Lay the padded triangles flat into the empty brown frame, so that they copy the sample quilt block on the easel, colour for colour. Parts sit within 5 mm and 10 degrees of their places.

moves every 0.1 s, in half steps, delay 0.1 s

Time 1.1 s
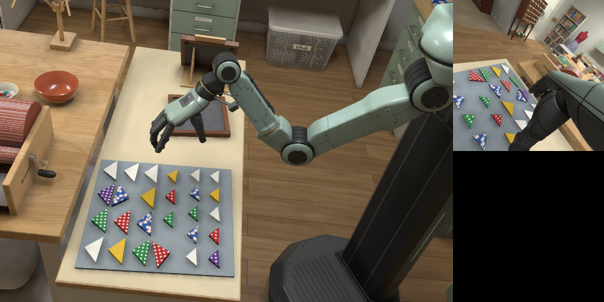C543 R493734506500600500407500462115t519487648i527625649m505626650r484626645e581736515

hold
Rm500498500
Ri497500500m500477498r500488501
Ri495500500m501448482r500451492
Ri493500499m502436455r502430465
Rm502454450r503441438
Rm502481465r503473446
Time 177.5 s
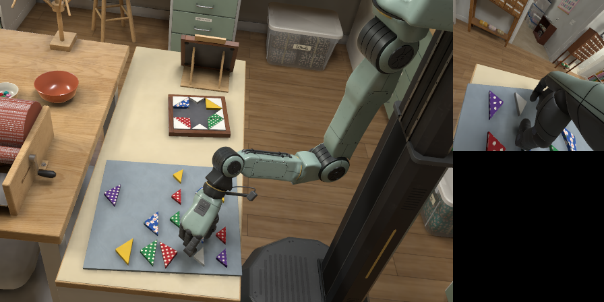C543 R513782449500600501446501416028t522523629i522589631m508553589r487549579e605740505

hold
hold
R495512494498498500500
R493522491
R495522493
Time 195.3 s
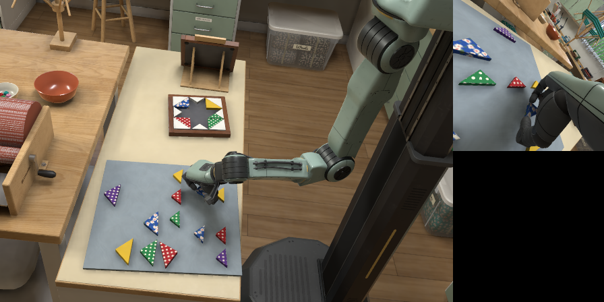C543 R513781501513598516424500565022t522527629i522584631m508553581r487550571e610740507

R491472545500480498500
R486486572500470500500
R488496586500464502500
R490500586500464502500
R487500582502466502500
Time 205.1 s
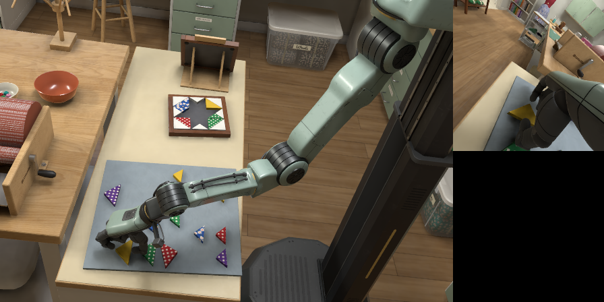C543 R460786444500600500401500513028t522524629i522589631m508553589r487548580e567725484

hold
hold
R500500500
Rt500502500i500498500
Rt500506500i500494500
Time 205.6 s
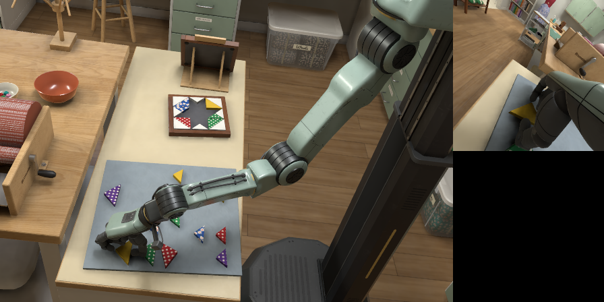C543 R460787444500600500401500513027t522524629i522588631m508553589r487548580e567725484

hold
Ri501494500
Rt500500499i500498499
Rt500501499i500497498m500500497r500500497
Rm500500496r500500496
Rt500504499i500497499
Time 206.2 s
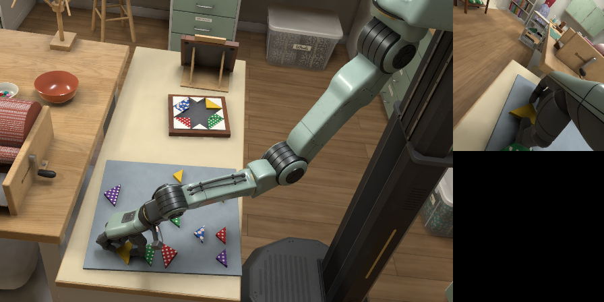C543 R460787444500600500401500513023t522527629i523584630m508553588r487548578e567725484

Rm500500496r500500496
Rm500500496
Rm500500496r500501497
R500500500
R500494500
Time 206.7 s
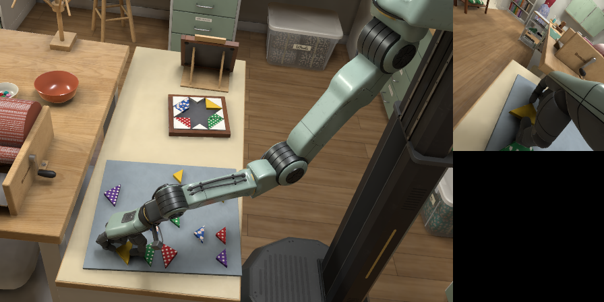C543 R460787444500600500401500513022t522527629i522584631m508553581r487549573e567725484

R500486500m500500499r499501499
R500472502
R500460504
R504458516500502500500
R512464533500504498500
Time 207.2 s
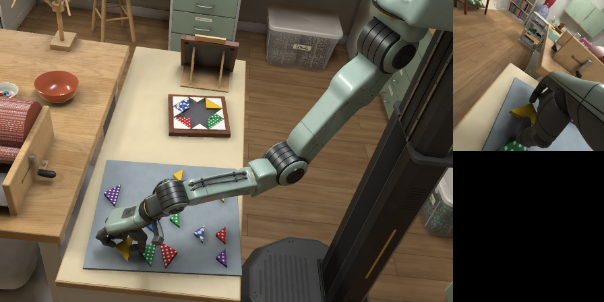C543 R460780445499600500401499513022t522527629i522584631m508553580r486550571e568726485

R521480558500506498500
R528494581500510500500
R534500601500512500500
R539500610500512500500
R539502612502514498500
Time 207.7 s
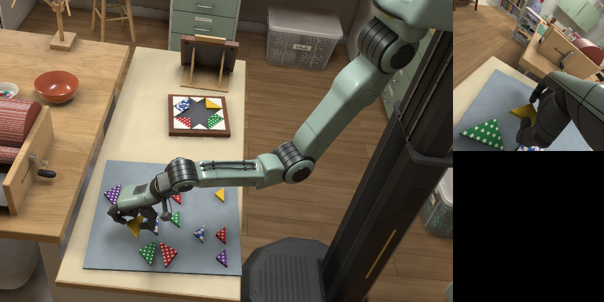C543 R467776466499600499402500521022t522527629i522584631m508553580r486550571e579733496

R539502612502514498500
R539500612502512500500
R539500614502512500500
R539502614500514498500
R539502612500514498500
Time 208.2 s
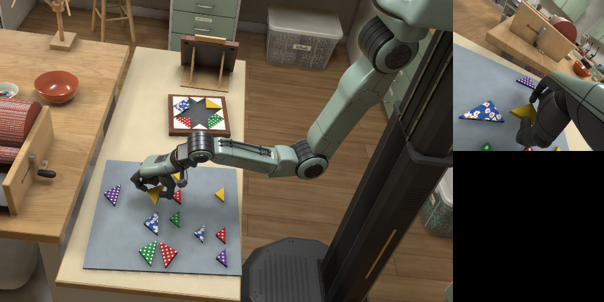C543 R478776497500600499406500533022t522527629i522584631m508553580r486550571e592738506

R537500612502514500500
R537500612502514500500
R539500612502514500500
R539500612502514500500
R539502612502514500500
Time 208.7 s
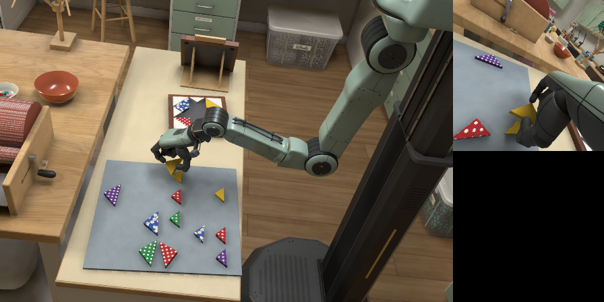C543 R489776529500600499411500545022t522527629i522584631m508553580r486550571e602740511

R537500612502514500500
R539500610502512498500
R539500612502512498500
R539500612502514500500
R539502612502514500500
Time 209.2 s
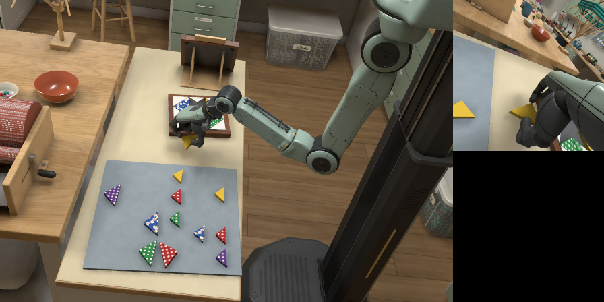C543 R499776560500600499417501556022t522527629i522584631m508553580r486550571e603740514

R539502612502514500500
R537500612502514500500
R537500610502514500500
R537502608502514498500
R533508597504512498500
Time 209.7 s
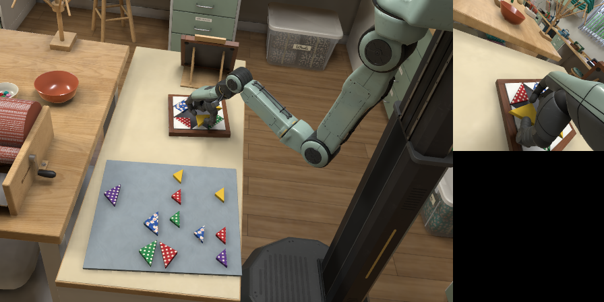C543 R510776591500600499425501566022t522527629i522584631m508553580r486550571e599738523

R527514579502510500500
R518516552502506500500
R509512529502504500500
R503508512
R500506502t500502499
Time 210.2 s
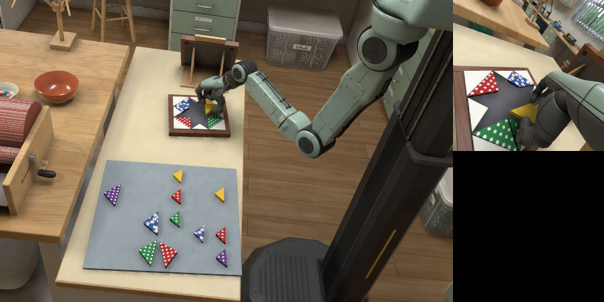C543 R516780608500600499430501571022t522527629i522584631m508553580r486550571e598737528

R500502498502500500500m500500501r501500501
hold
hold
R498500500
hold
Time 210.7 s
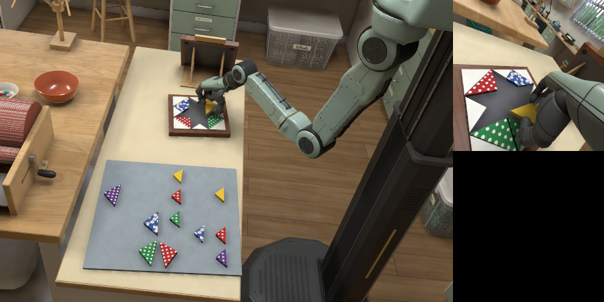C543 R516780608500600500430500571022t522527629i522584631m508553581r487550572e598737527

R500504500500498500500
R502508500500496500500
R502510500500496500500
R502510500
R500512500
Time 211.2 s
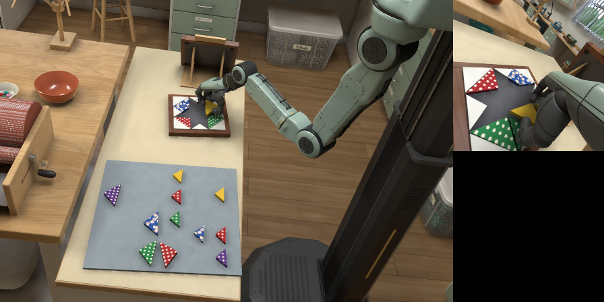C543 R516782608500600500428500569022t522527629i522584631m508553581r487550572e598738527

R500510500
R504506500
R506502501
R506498503
R506498501
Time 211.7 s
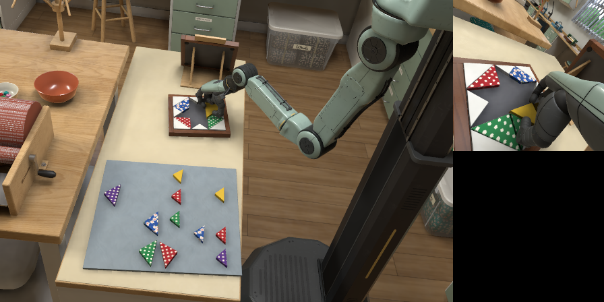C543 R517784608500600500428500569022t522527629i522584631m508553581r487550572e599738527

hold
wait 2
Rt500501500i500498500
Rt499500500i500499500
Rt500499500i500501500
hold
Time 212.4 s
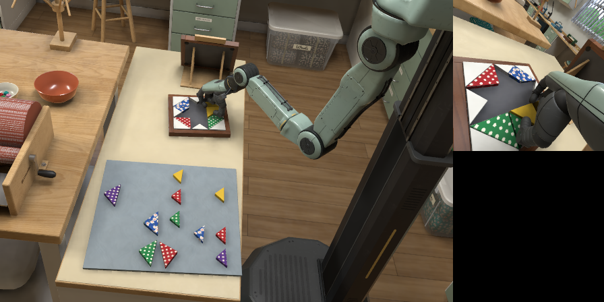C543 R517784608500600500428500569022t522527629i522584631m508553581r487550572e599738527

Rt500498500i500502500
Rt500496500i500504500m500500504r500499503
Rt500497500m500500506r500499505
Rm500500506r500499506
Ri500501499m500500504
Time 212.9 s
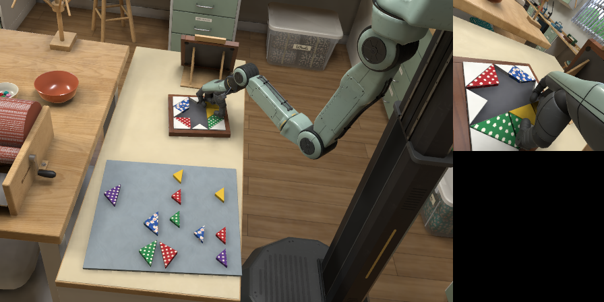C543 R517784608500600500428500569028t522523629i522588631m508553586r487549576e599738527

hold
Rm500500502r500500501
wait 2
R500496500
R500490498
R496480486500498500500
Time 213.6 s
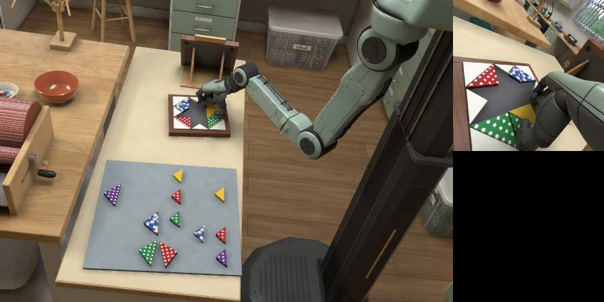C543 R517783608500600500428500569028t522523629i522589630m508552590r487549579e599738527

R490472467500494500500t500502500i500499500
R480470436500486500500t500505500i500495500
R475476404500480500500t500505500
R469486387500478500500t500505500i500495501
R466494377498476500500
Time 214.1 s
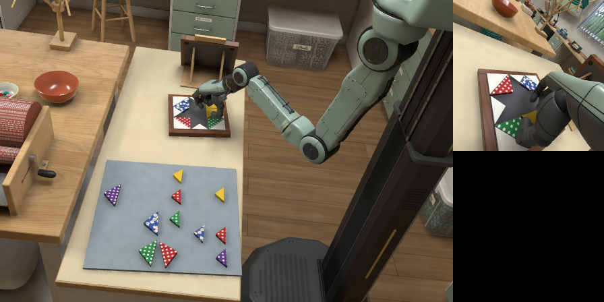C543 R513776591500600501420499561022t522528629i522585630m508552590r487549579e603739519

R465500375498474498500i500498500
R465502375498474500500t500499499i500498499m500500499r500500499
R463502375498474500500t500498500i500499500m499500500r500499500
R463502373498474500500t500499500
R465504373496474500500t500502499i500498499m500500499r499500500
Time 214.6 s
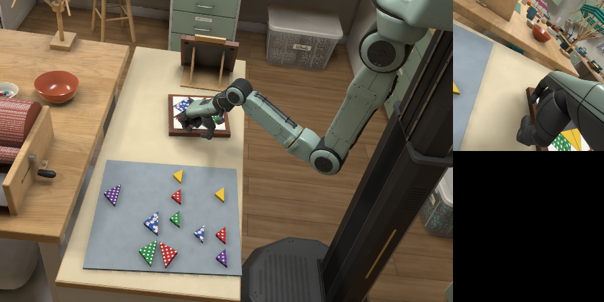C543 R503776557501600501408500540019t522529629i523582631m508552589r487548579e608740512

R465506375496474500500t500502500i500500499m501500500r500500501
R466514383498476500500i500501500
R470520395498478500500m500500501
R477524424496484500500
R487524455496490502500
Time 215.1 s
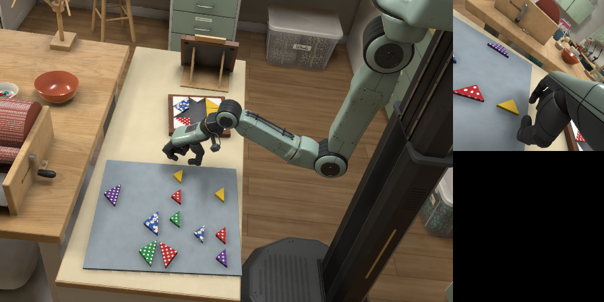C543 R495779525501600501402501519018t522531629i523582630m508552590r487548580e608740510

R493516479
R499508494
R500504500
R500502500
hold
